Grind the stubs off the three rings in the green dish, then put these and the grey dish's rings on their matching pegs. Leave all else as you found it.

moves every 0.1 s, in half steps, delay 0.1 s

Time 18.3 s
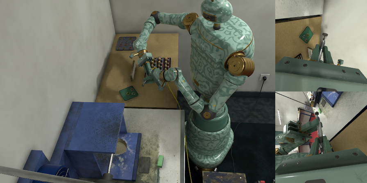C547 R493782555526543413445581523015e510748667 L484781543416542534462409516015e578798482

R504494499486500476500 L500500500514500533500
R504494499488500476500 L500500500513500530500
R502494499487500478500 L500500500513500528500
R502496499489500481500 L500502500512500526500
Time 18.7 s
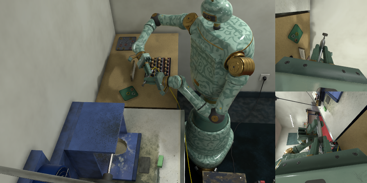C547 R493782555532532411460590518015e511751666 L484780543409518538483402507015e586801481

R502496501489500485500 L499502502509500521500
R502494501492500490500 L499502502507500514500
R502496499496500493500 L499502502502500507500
L500504500
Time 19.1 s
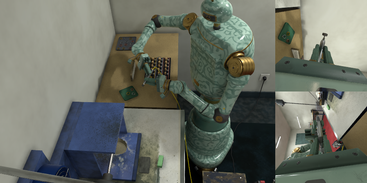C547 R493781555535523409470595513016e511754666 L484780543408500539500400500015e592804483

hold
hold
hold
hold
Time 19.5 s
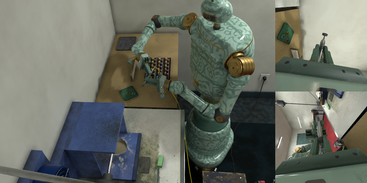C547 R493781555535523409471595513015e511754666 L485780543408500539500400500015e592804483

hold
R502496499498500499524
hold
hold
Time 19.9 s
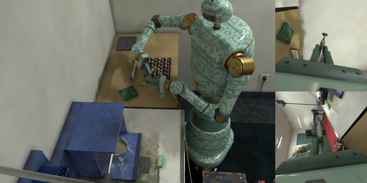C547 R493781555535523409471595513038e511754666 L485781543408500539500400501015e592804483

R500500500
R497498510
R492494523
R486490540
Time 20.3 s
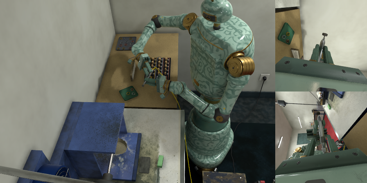C547 R493781556535522409471595512039e512753667 L484781543408500539500400501015e592804483

R482488555
R471498557509498504512
R455518546526496513500
R446538525538494520526
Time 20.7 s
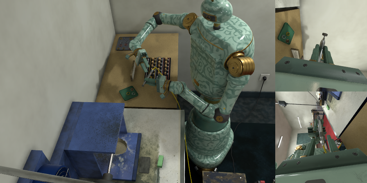C547 R486780567535528410468593517052e514749670 L484781543408500538500400501015e592804483

R445554504547494525500
R444560494553494526516
R440560491555494529500
R440560493555494529515
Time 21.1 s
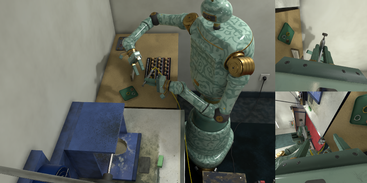C547 R474792568531563429451575545083e504747660 L484781543408500538500400501015e592804484

R439558495555494529500
R441558495555494529509e454476424
R445560496555492529500e456474416
R449556497553492526503
